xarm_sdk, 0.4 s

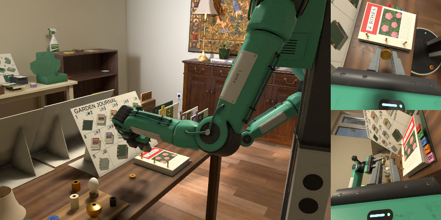R 322 -73 124, 94 33 -3, 7 -28 -96, 17. L 501 104 125, -14 -61 -78, -97 23 -1, 24. Base. Camera 131 1123 612, 26 -92 -29, -96 -28 3
right.set_servo_cartesian([321.8, -72.7, 123.6, -91.5, -16.6, -70.3])
right.set_gripper_position(133)
left.set_servo_cartesian([501.2, 103.7, 124.7, -179.6, -38.9, -103.8])
left.set_gripper_position(184)
base.move(0.0, 0.0, 0.0)

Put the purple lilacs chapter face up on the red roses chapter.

right.set_servo_cartesian([310.5, -116.1, 207.3, -90.1, -29.7, -59.6])
left.set_servo_cartesian([501.3, 103.8, 124.7, -179.6, -38.8, -103.8])
left.set_gripper_position(4)
base.move(0.0, 0.1, 0.0)
